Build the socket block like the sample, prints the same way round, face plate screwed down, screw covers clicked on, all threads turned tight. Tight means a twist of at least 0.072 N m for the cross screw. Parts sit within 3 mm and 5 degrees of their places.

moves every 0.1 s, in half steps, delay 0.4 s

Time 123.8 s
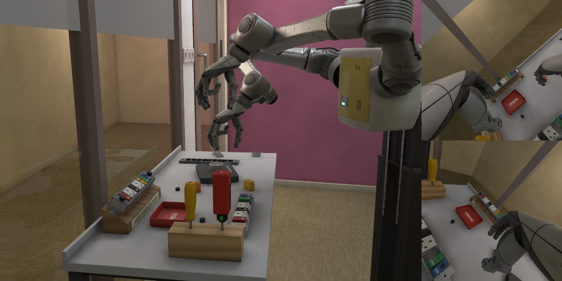C512 R513581606500600500402500479053t513516634i526586635m507586636r489544571e533498696 L506541556500600499595500468054t513484634i525414635m507414636r489457571e599485491

R487500608500496500500e550496593 L533572581500522500500
R487500602500496500500e553494587 L533572581502522500500
R489500584e545496566 L533572581502522500500
R492500561502498500500 L533574581500522500500
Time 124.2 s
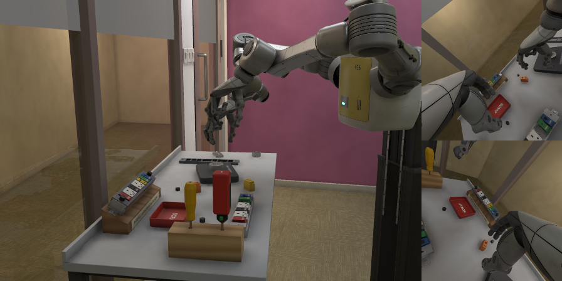C512 R509581630500600500405500470053t513516634i526586635m507586636r489544571e540498721 L513557574499600500588500453054t513484634i525414635m507414636r489457571e591492493

R497498532 L532572579500522500500
L532572577502522500500
L534572579502522500500
R502498496 L534572579502522500500
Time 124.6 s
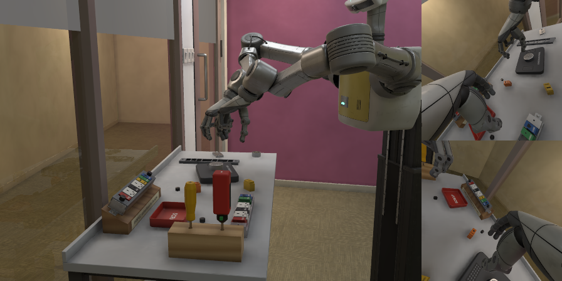C512 R506582651500600499406500467053t513516634i526586635m507586636r489544571e551497740 L519572591500600500579500439054t513484634i525414635m507414636r489457571e581503499

L532572579500522500500
L533572581500524502500e464560558
L532570579502522502500
L530566573502520500500
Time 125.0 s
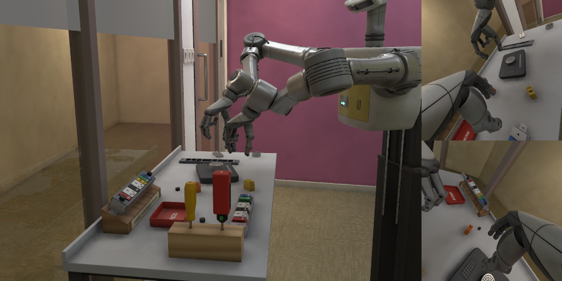C512 R506582655500600500406500466053t513516634i526586635m507586636r489544571e554496743 L526588608500600500568500427054t513484634i525414635m507414636r489457571e571517508

L526554560500516500500
L521538544500512500500
L512520523502508502500
hold
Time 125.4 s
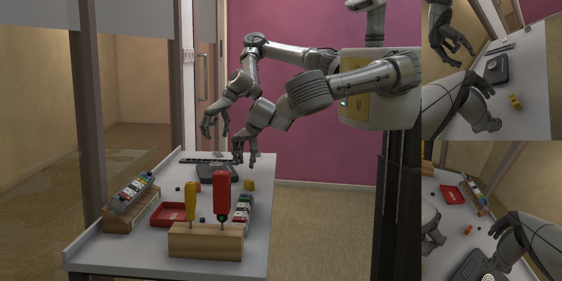C512 R506582655500600500406500466053t513516634i526586635m507586636r489544571e554496743 L532604625500600500555500417054t513484634i525414635m507414636r489457571e563530520

hold
hold
hold
hold
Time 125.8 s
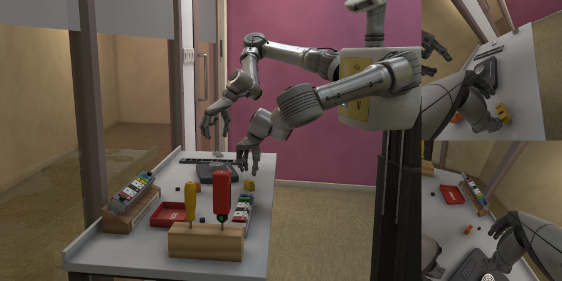C512 R506582655500600500406500466053t513516634i526586635m507586636r489544571e554496743 L536613636500600500547500412054t513484634i525414635m507414636r489457571e560538529

L502498498
R504498496 L502496496
hold
L502498498
hold
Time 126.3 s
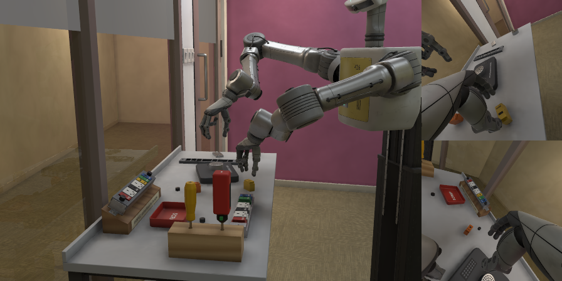C512 R506582655500600500406500466053t513516634i526586635m507586636r489544571e554496743 L536613635499600500547500412054t513484634i525414635m507414636r489457571e560539528

R502498500
hold
hold
hold
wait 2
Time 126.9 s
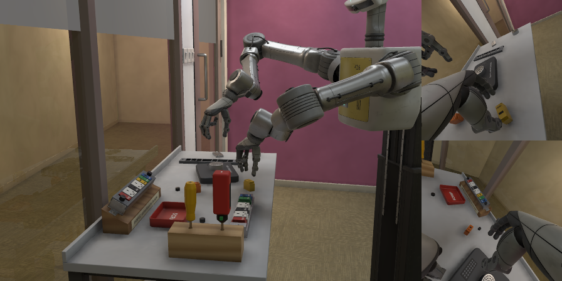C512 R506582655500600500406500466053t513516634i526586635m507586636r489544571e554496742 L536613635499600500547500412054t513484634i525414635m507414636r489457571e561539528

L502514496500496498500
L502528496500494498500
L502536496
L502534498
L502532498
L502528498
L502518498
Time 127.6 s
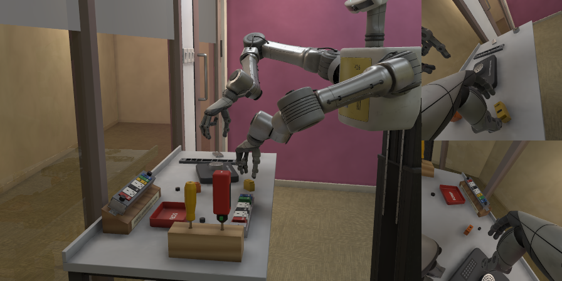C512 R506582655500600500406500466053t513516634i526586635m507586636r489544571e554496743 L536616635500600500549500413054t513484634i525414635m507414636r489457571e561541528

hold
hold
Lt500498500i500502500m500502500
Lt501495500i500505500m500506500
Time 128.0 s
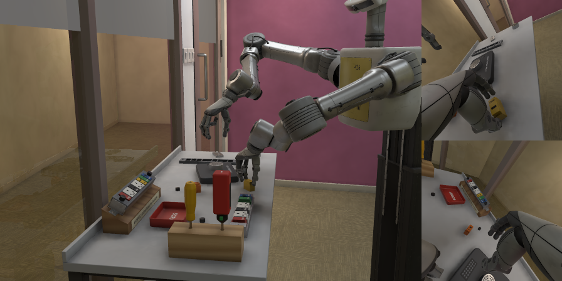C512 R506582655500600500406500466053t513516634i526586635m507586636r489544571e554496743 L536623635501600500549500413054t513484634i525414635m507414636r489457571e563547529

hold
Lt501495500i500505500m500506500
Lt501496500i500505500m500505500
Lt500501500i500502500m500501500
Lt501490498i500504499m500505498r500500499
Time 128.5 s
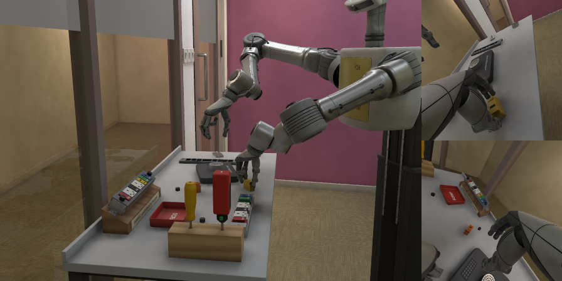C512 R506582655500600500406500466053t513516634i526586635m507586636r489544571e554496743 L536624635500600500549500413050t513483634i525416635m507416636r489457571e563548529

Lt502478495i499508498m500509496r500500497
Lt502473494i499511498m500512496r500500497
Lt502476494r500500497
Lt502476494i499512497m499513496r500500497
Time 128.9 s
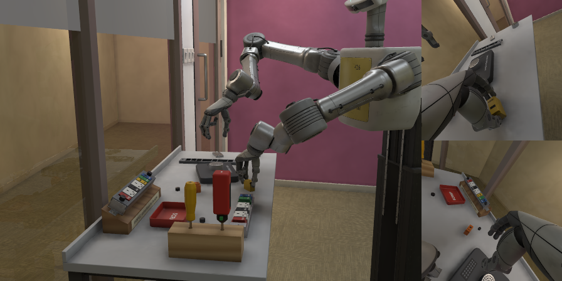C512 R506582655500600500406500466053t513516634i526586635m507586636r489544571e554496743 L536624635500600500549500413043t513480634i525421636m507421636r489457571e563548529

Lt502478495i499511498m499512497r500500497
Lt501479495r500500497
L502494498t501480495i499509498m500511497r500499497
L501474494500504500500t501481496m500510497r500499497
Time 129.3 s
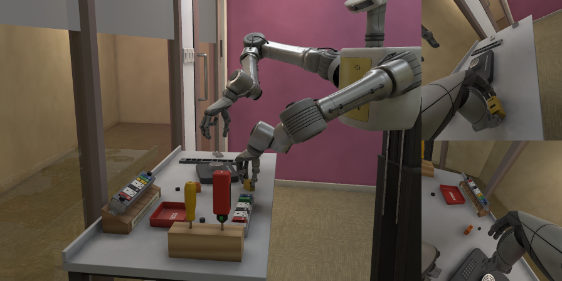C512 R506582655500600500406500466053t513516634i526586635m507586636r489544571e554496743 L536624635500600500549500413040t514477634i526422635m507421635r489457568e563548529

L501452488500512500500t501482496e485436492
L499450476500526500500t501483496i499508498m500509497r500499498e481408492
L498460464500540500500t501483496e481386494
L495470454500550500500t501483497i499508499r500499499e477356512
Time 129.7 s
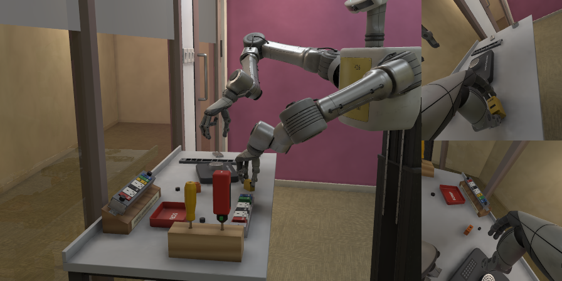C512 R506582655500600500406500466053t513516634i526586635m507586636r489544571e554496743 L536624635500600500549500413040t514478634i526422635m507422635r489456564e563548529

L497472454500552498500t501481497r500498499e473322549
L496478462500544498500t501481496m499510498
L499486474500534498500t501481496e476308673
L491486471500526502500t501482496m499509497e491332700
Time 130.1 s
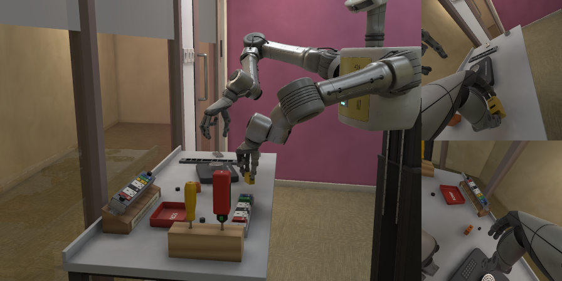C512 R506582655500600500406500466053t513516634i526586635m507586636r489544571e554496743 L535615630500600500533500406040t514478634i525422635m507422635r489455561e560531526

L488478465498528502500t501484496i499508498e504394650
L492478461498538500500t501485497i500507498m500508497e504466554
R503498494500500500500 L499484452498548498500t501485497m500508498e498510484
R501498492 L498486444500552498500t501482497i499507499m500508498e496524464
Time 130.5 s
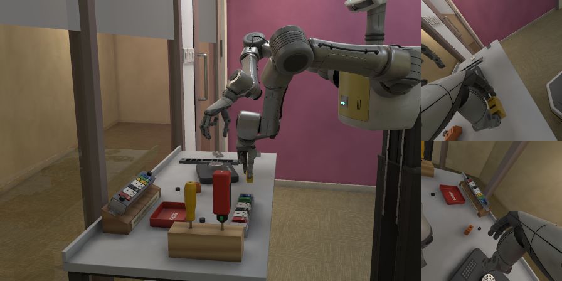C512 R506582654500600501406500466053t513516634i526586635m507586636r489544571e554496743 L535611623501600501501501400040t514478634i525422636m507422636r489453560e555496543

L496484446498554498500t501481496i499508499m500509498e496524476
L497484450498554498500t501481496e495522488
L495486452498554500500t501482496m500510497e493522495
L495490450500554500500t501483496e493526493
